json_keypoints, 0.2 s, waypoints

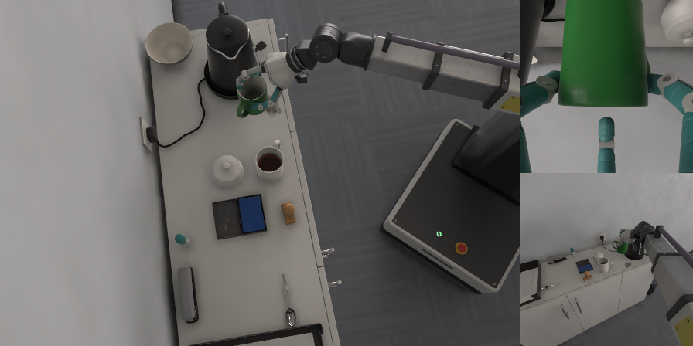R 412 -777 214, 56 -56 -61, 83 40 40, 68, tips 0 -53 147, 40 24 147, -23 13 144. Camera 832 -380 1279, -22 -21 -95, -58 81 -4
{"arm": {"points": [344.7, -710.1, 287.2, 375.7, -794.7, 196.5, 448.6, -759.7, 231.6], "thumb": [0.0, -53.1, 146.7], "index": [40.4, 24.1, 146.8], "middle": [-22.5, 13.1, 143.5]}}

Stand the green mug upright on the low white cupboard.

{"arm": {"points": [344.3, -710.3, 263.5, 381.4, -791.8, 175.7, 441.9, -762.8, 204.8], "thumb": [0.0, -37.2, 144.7], "index": [26.2, 5.9, 142.6], "middle": [-22.4, 13.1, 143.6]}}
